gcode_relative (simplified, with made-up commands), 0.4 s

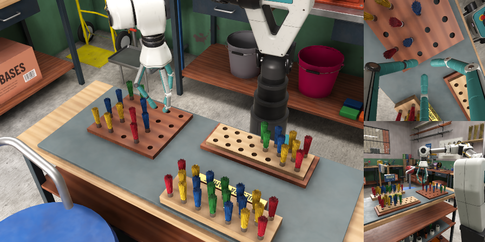R 562 -175 993, 0 1 -100, -43 90 1, 29, tips 0 -21 199, 18 10 199, -18 10 200. Base. Camera 1303 336 1659, -66 -40 -63, -47 88 -6

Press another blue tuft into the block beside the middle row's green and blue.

G91 G1 X4.5 Y-32.8 Z-21.0
